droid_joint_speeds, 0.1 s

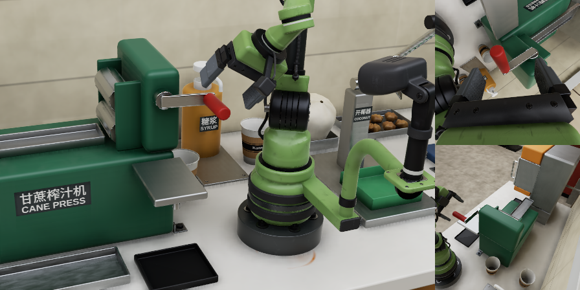R joints -60 -24 130 -70 102 133, 143 30 1211, 47 -42 -78, 86 0 52, 89. Camera 620 1112 1662, -35 -83 -43, -93 37 4

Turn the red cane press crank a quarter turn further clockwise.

[-0.12, 0.03, -0.37, -0.24, 0.49, -0.36, 0.00]
